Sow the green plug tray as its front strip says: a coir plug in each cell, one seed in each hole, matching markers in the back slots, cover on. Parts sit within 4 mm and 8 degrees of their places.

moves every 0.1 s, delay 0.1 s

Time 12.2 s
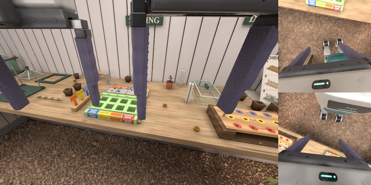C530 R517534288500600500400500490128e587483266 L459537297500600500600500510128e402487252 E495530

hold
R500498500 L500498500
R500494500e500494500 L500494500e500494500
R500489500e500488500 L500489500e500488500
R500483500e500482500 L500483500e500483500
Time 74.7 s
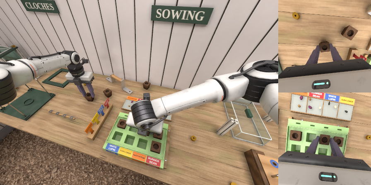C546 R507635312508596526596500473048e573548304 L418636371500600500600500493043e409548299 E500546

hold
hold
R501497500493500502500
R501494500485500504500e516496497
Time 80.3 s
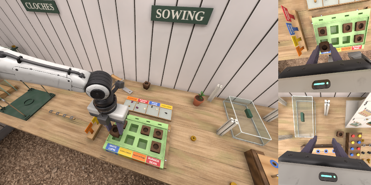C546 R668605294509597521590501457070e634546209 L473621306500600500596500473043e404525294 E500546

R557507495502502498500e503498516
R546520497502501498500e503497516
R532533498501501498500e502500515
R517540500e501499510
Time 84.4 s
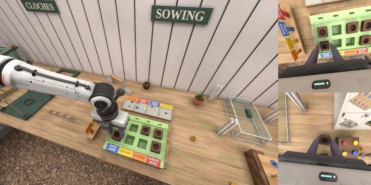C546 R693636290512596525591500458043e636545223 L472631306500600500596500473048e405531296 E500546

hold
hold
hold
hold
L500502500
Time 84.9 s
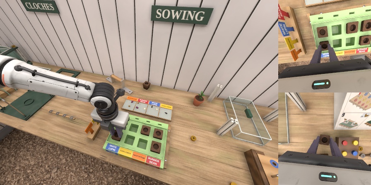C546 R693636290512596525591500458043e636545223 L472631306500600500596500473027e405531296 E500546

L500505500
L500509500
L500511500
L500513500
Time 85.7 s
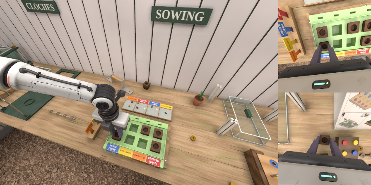C546 R693637291512596525591500458043e636545224 L472633307500600500596500473027e406533297 E500546

R500494501 L499507500e503500501
R500485502 L499497500
R500465501 L498474503
R497447500 L497452509501501499508
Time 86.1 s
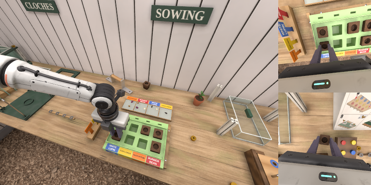C546 R693628291512596525591500458043e636545220 L472628306500600500596500473027e405529295 E500546

R487442500 L489457527503505499500
R474449503500499500500e497503481 L482476547505508499517e484489489
R456468506e496506479 L477491559506509498500e487499492
R443487508500498501500e495505479 L476498561506509498524e490508496
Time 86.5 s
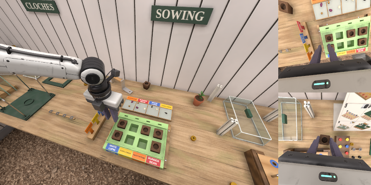C546 R685608292512596526591499458043e635545213 L467616321502600505594500465039e400524292 E500546

R436497508e495503482 L476500562506509497500e493510498
R434501508499498501500e496501487 L477500562507510497508e496511500
R434503508499498501500e498500492 L476500562507510497500e499512502
R434503508500498502500e499500497 L477501562507509497508e504514505
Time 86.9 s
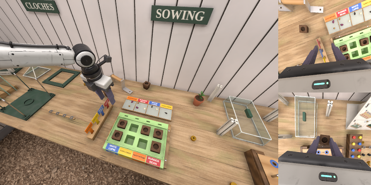C546 R655607295513596525592498460043e633547205 L455616351509599514587499450060e397529291 E500546

R434503508500498502500e501499503 L478501561507509497500e509515508
R434503508e503498509 L478503559507509497504e513517510
R433503508499498501500e505497515 L483516547505507497500
R434502508e506496524 L489530533504505498500
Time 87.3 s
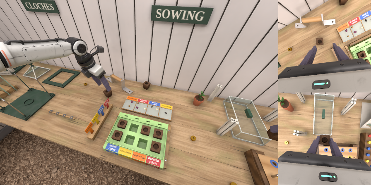C546 R630607298512596526592499462043e633546206 L446616373515597520580500440072e400535294 E500546

R435502508500498501500e506495531 L494530518
R435501508500498501500 L499522506
R435501507500498502500 L501511500501500500500
R436501508500498501500 L500504500
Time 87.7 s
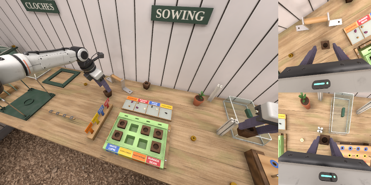C546 R602608302511596526593499464043e636544219 L444627379517596521578500438072e405543297 E500546

R436501508500498501500
R436501507 L501501500
R436501505500499501500e480488572
R436500503500498501500
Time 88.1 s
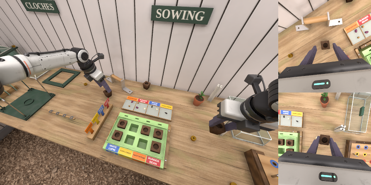C546 R570608305510596526594499467043e631539255 L444628379517596522578500438072e405544297 E500546

R436499500500498501500
R435500497499498501500
R436499495e444494562
R436499493500498501500e440493553
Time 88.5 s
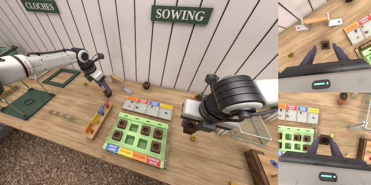C546 R546608304509596526595499469043e618536278 L444628379517596522578500438072e405544297 E500546

R436498491e435496545
R436499490500498501500e432498537
R437501490
R441506490500498501500
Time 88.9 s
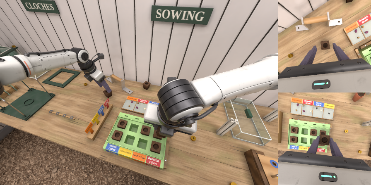C546 R515608300509596526596499471043e581534301 L444628379517596522578500438072e405544297 E500546

R457521492
R475534496
R490532499501499501500
R497522500
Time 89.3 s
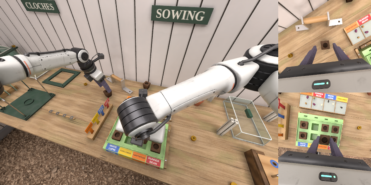C546 R502619297508596526596500472043e566542305 L444628379517596522578500438072e405544297 E500546

R500511500
hold
hold
hold
hold
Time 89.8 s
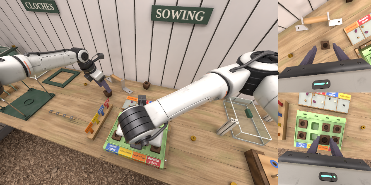C546 R502622298507596527596500473043e566543305 L444628379517596522578500438072e405544297 E500546

R501504500 L501504501500501500496
R501509501 L502508501500501500492
R501517501 L503514501500501500500
R501522501 L502518501
R500523500 L501515501
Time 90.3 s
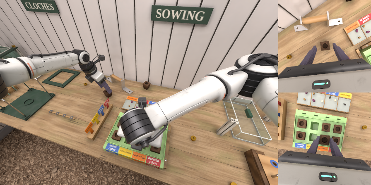C546 R502627298508596526596500473043e566547305 L445632380517596521577500436067e407547298 E500546

R500521500e496509499 L501509501
R500514500 L500504500
R500506500
R501502500
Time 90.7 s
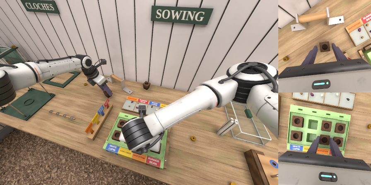C546 R502635298507596526596500473043e565550304 L445636380518596521577500437064e408549298 E500546

hold
R501501500500500500510 L500500500500500500475
R501501500500500500505
hold
hold
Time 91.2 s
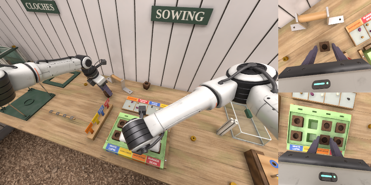C546 R502635298508596527596500473053e566550304 L445636380518596521577500436064e408549298 E500546

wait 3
L500500500500500500495
hold
hold
R500497500492500502500
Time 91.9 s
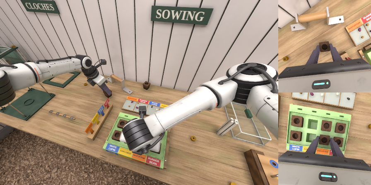C546 R503635298507596527596500473048e566551304 L445636380517596521577500437043e408549298 E500546

R500494499485500504500
R500492500482500505500
R499492499483500505500
R499495499490500503500
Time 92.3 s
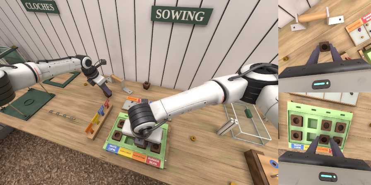C546 R503633298502600506596500473048e575550303 L445636380518596521577500436043e408549298 E500546

R500499500497500501500
R500500500
hold
R500500500500500500479
hold
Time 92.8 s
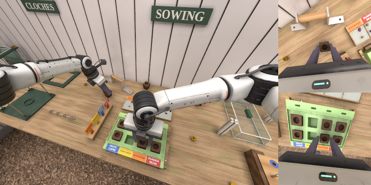C546 R502632297500600500596500473048e576551303 L445636380517596521577500436043e408549298 E500546

hold
hold
hold
R500502500
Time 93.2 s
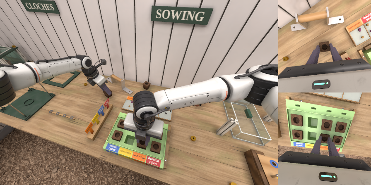C546 R502632297500600500596500473027e576551303 L445636380517596521577500436043e408549298 E500546

R500505500
R500509500
R500511500
R500514500
